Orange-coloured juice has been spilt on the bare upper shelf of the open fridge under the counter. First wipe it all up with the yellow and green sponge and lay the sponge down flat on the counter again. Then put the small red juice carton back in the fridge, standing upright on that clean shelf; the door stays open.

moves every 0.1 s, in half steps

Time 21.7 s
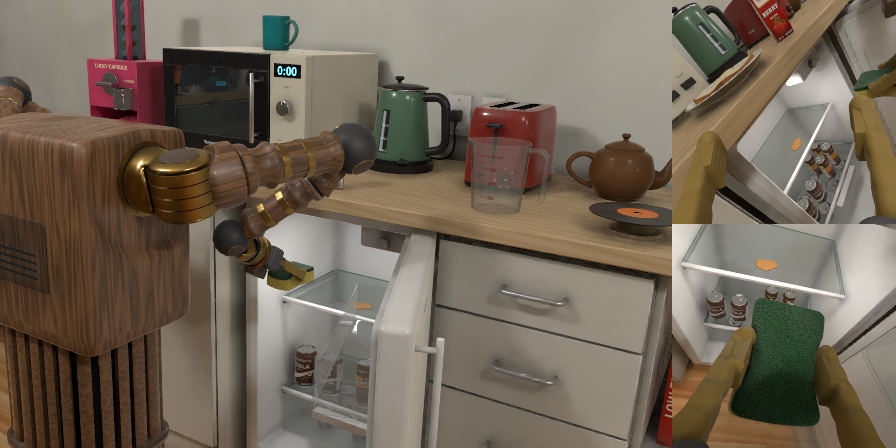C515 R479625612549555568581500441047e507545561 L421589641599507514511533406100e309537651

R498548499e500548500 L497546496e513550505
R498546499e501546498 L499544497e512548504
R497552496e500552500 L499550497e513554505
R499552497e501554498 L499552497e513556505
R499552497e501554498 L499552497e513556505
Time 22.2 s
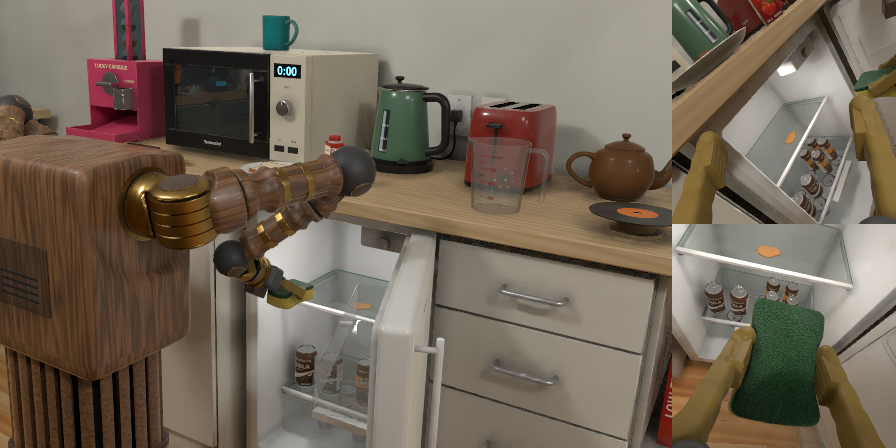C515 R479636612549555568581500441047e507556561 L421600641599507514511533406100e309548651

R499552497e501554498 L499552497e512556504
R498554499e500556500 L499554497e512560504
R496556498e500558500 L497556496e511560506
R496554498e500556500 L497554496e511558506
R497552496e500556500 L499552497e511556506
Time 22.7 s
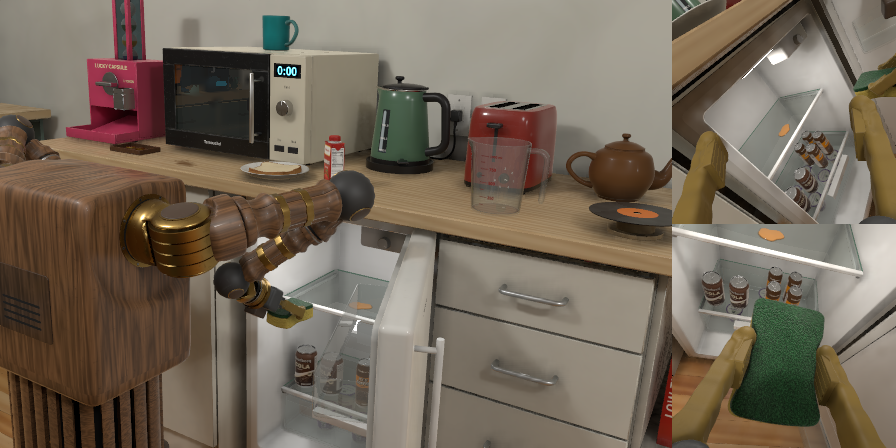C515 R479646612549555568581500441047e507567561 L421610641599507514511533406100e309559651

R499550497e501552498 L499550497e512554504
R499548497e502550496 L499546497e510554503
R499542497e502546496 L499542497e508550502
R498534499e502540496 L499534497e506544501
R498526499e501530498 L499528497e508534502
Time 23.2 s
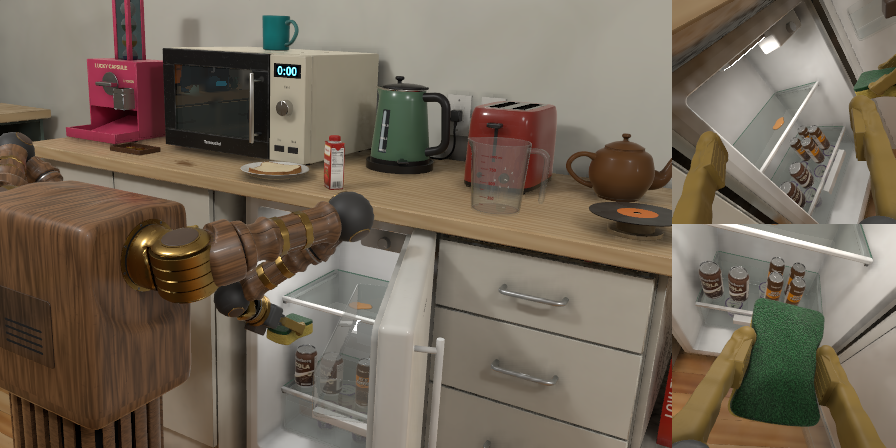C515 R479657612549555568581500441047e507577560 L421621641599507514511533406100e309569651

R498520499e500522500 L497518496e510524503
Re500514500 L497510496
hold
hold
hold
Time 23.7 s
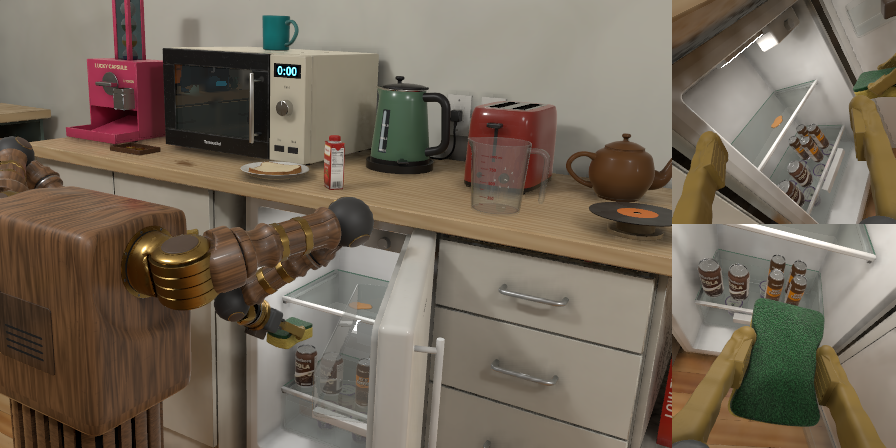C515 R479659612549555568581500441047e507580560 L421622641599507514511533406100e309572651

hold
R499504497 L498502499
R499514497e500516500 L498514499e512518504
R499532497e500534500 L499532497e512536504
R496548498e500552500 L499550497e513554505
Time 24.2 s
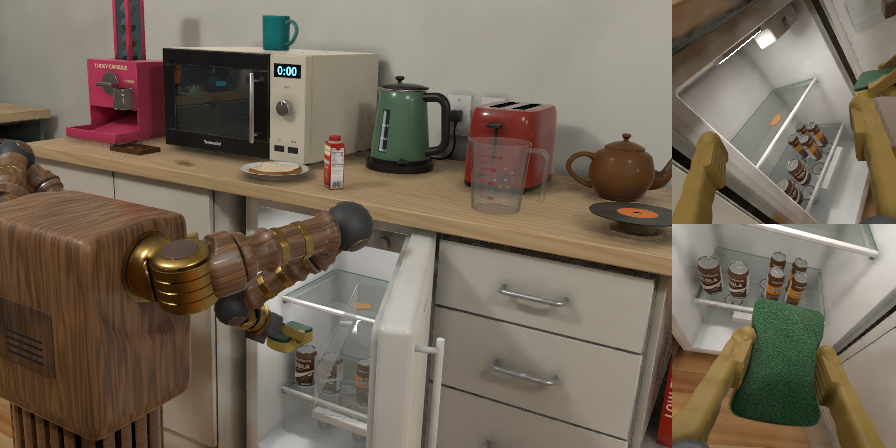C515 R479662612549555568581500441047e507582560 L421626641599507514511533406100e309574651

R496558498e499560502 L499556497e512562507
R498556499e499558502 L499554497e512560507
R499544497e501548498 L499544497e509550505
R499526497
hold
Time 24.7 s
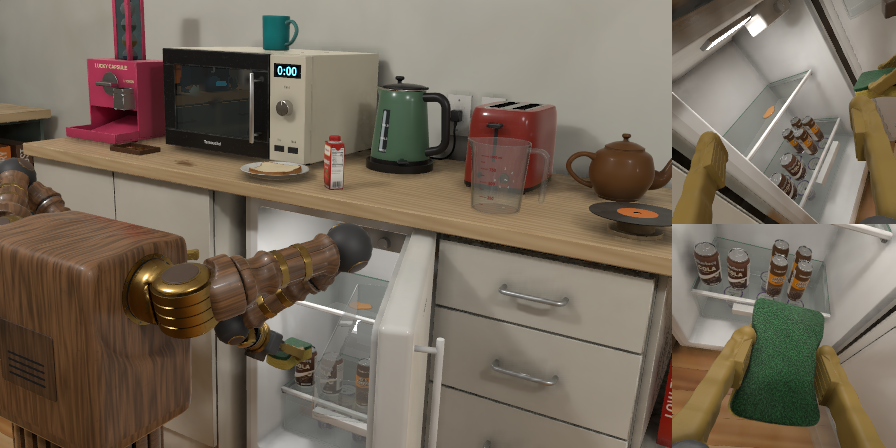C515 R479671611549555568581500441047e507592560 L421635641599507514511533406100e309585651

hold
hold
R512502532500496500500
R527502567501492498500
R541498601501488498500
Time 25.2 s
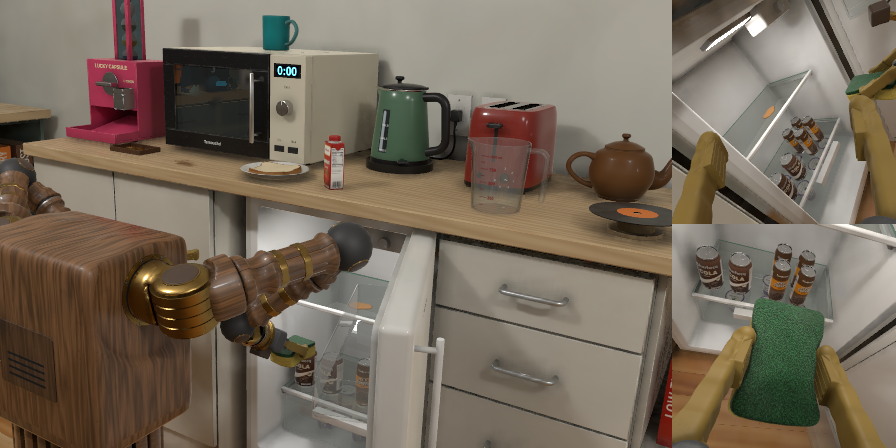C515 R482672618548554569582500443047e507592560 L421635641599507514511533406100e309585651

R547492619501484498500
R548480626501482498500
R548470630500480500500e485474510
R548468630500484500500e478480524
R547472632500486500500e470492538
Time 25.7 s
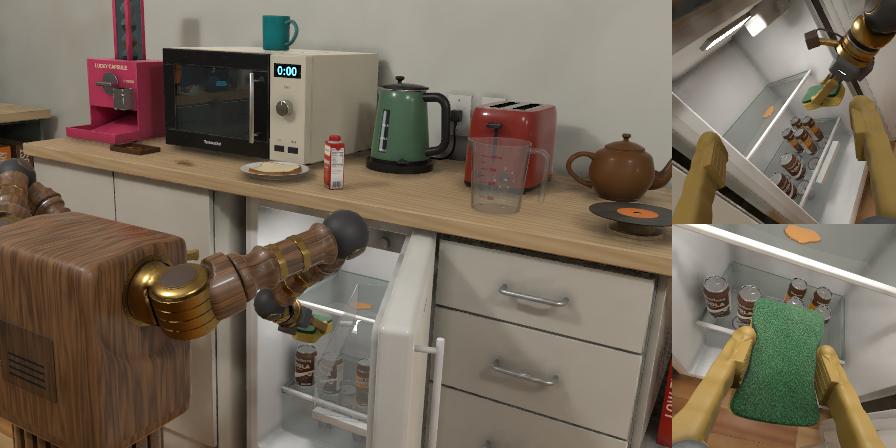C515 R492668645540554574588499453047e505586560 L421635641599507514511533406100e309585651

R549480633e463508553
R549488633502494501500e458524561
R549494633
R548496630
R546500625500500500500
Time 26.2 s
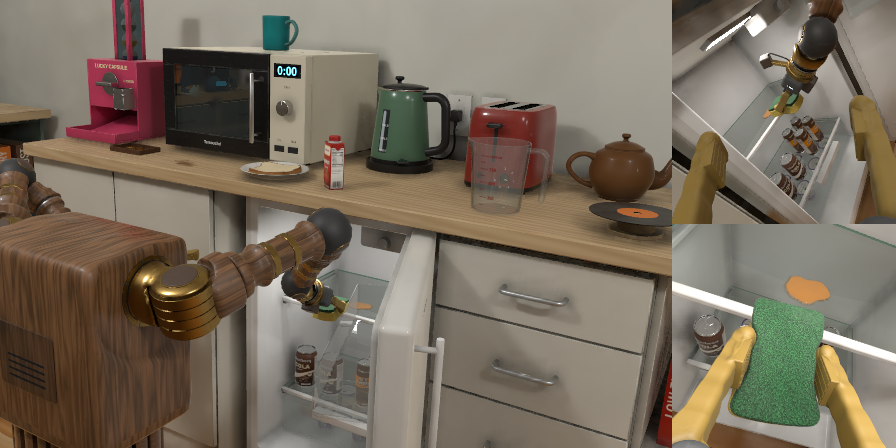C515 R502667670537554575590500456047e497588571 L421635641599507514511533406100e309585651

R544504617
R540512603497500501500
R534514589
R523514567
R512512550502498501500
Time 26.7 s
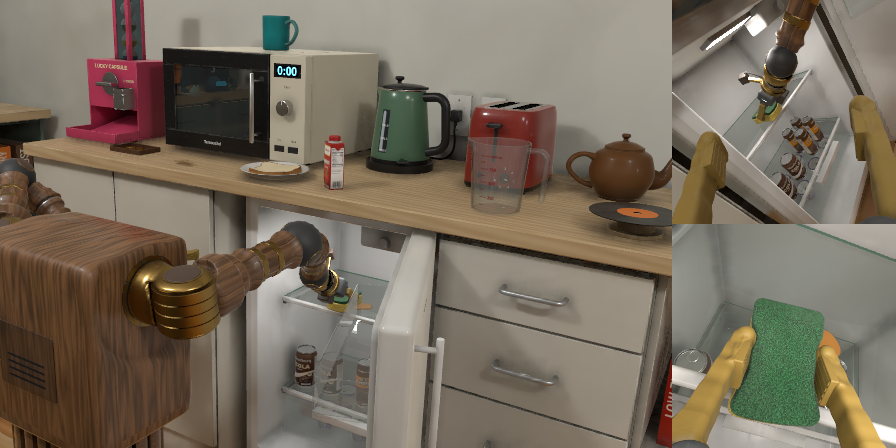C515 R511670694537556574590499455047e483599585 L421635641599507514511533406100e309585651

R502514530
R501518512
R515514485500502500500
R536510463500506500500
R554506447500510500500
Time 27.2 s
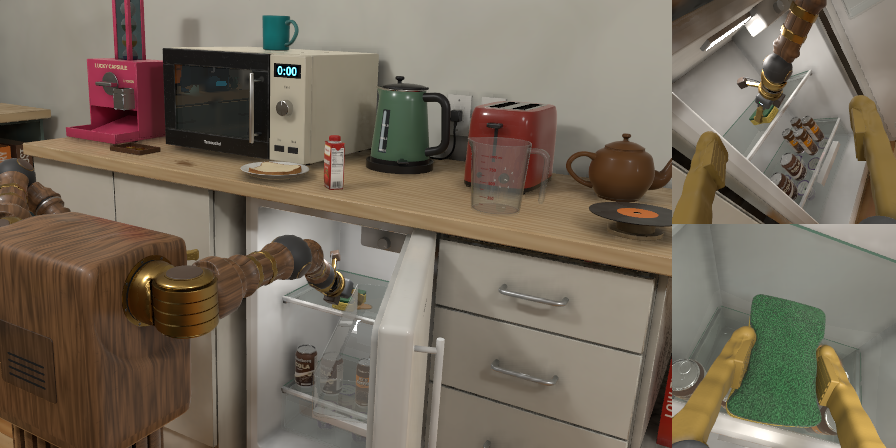C515 R516673697538556574589500455047e478607588 L421635641599507514511533406100e309585651

R563504438501510498500
R561504437501510498500
R556504442500510500500
R519504465500504500500
R479504489498498499500
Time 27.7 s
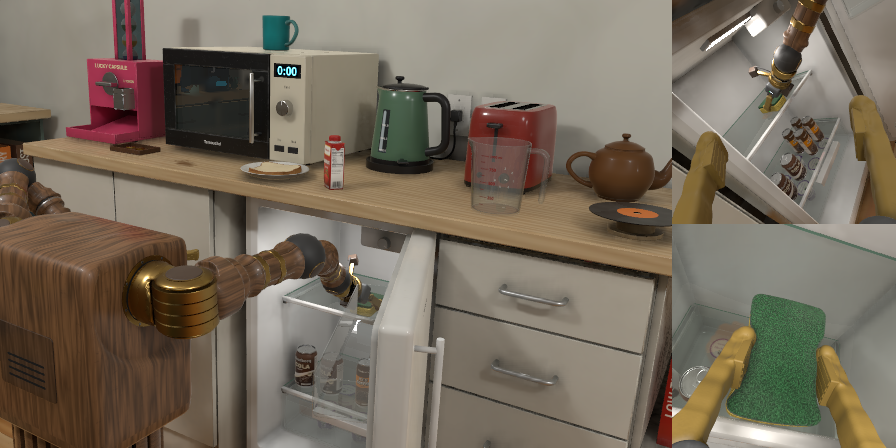C515 R527672690542555572587500450047e485605584 L421635641599507514511533406100e309585651

R442504510498494499500
R426504519497492501500
R421502524499490502500
R421500521499490502500
R427488504500494500500e463500519
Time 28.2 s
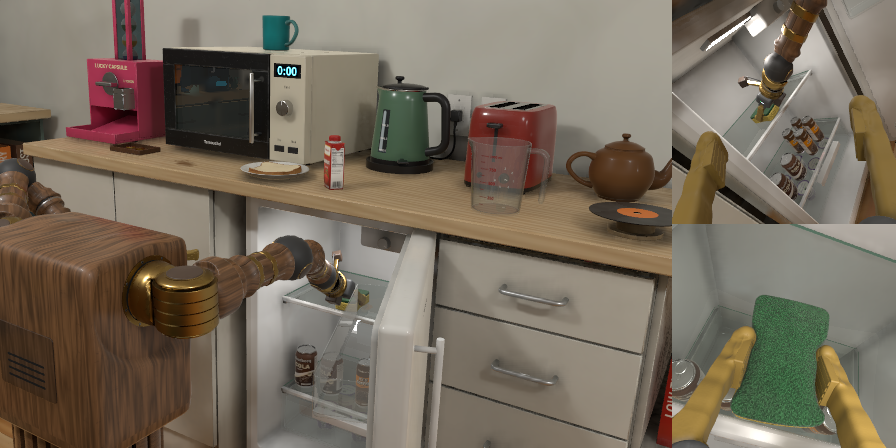C515 R516673697538556574589500455047e478607588 L421635641599507514511533406100e309585651

R434474483501500498500e470460513
R430466462501506498500e476432510
R417464448503510499500e483426502
R400472441503510499500
R391478441502510501500
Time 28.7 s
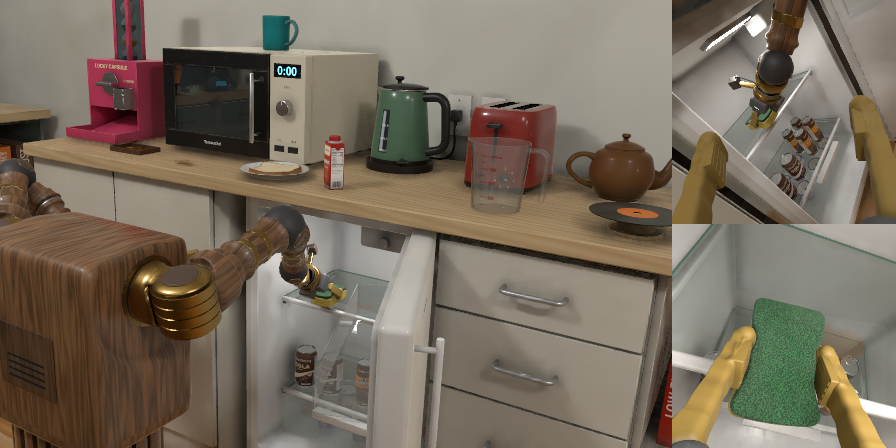C515 R498666692540555573588500452047e474591589 L421635641599507514511533406100e309585651

R399484448500510500500
R416490457500508500500
R445496471
R473498483
hold
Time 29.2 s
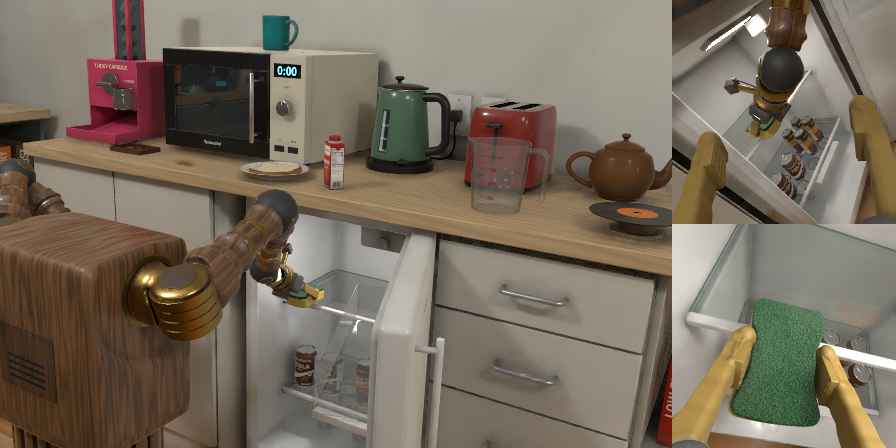C515 R484665686543554572586500448047e470583588 L421635641599507514511533406100e309585651

hold
hold
R491492461501508498500
R483486425504516497500e496478495
R477476390507522495500
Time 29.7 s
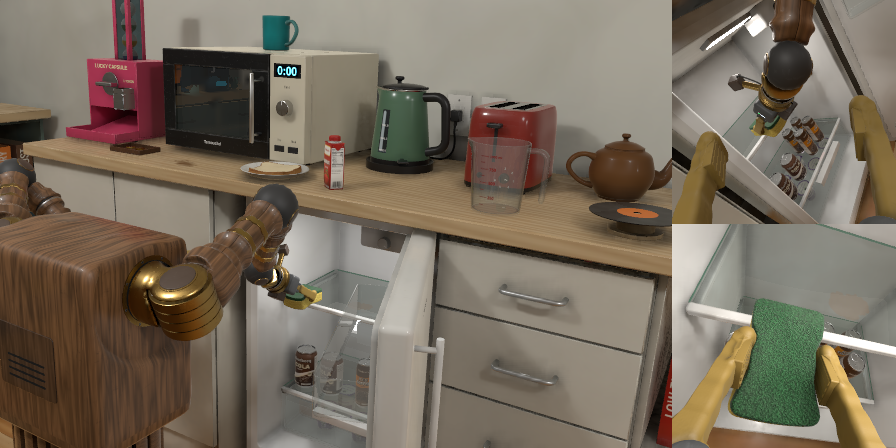C515 R482664679547553570583500444047e470580587 L421635641599507514511533406100e309585651

R474470375508524493500
R472464367508526493500
R470456366507528495500e483454484
R469450368506528494500
R469440372504528493500
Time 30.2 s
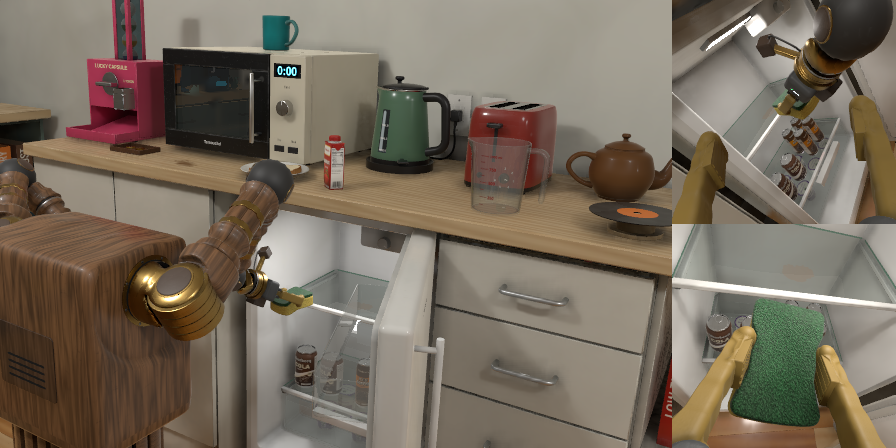C515 R477657655560548564573500432047e467567582 L421635641599507514511533406100e309585651

R469432376503528495500
R470422384502528496500
R471410394501526498500
R472398405500524500500e484430446
R471386419497522501500
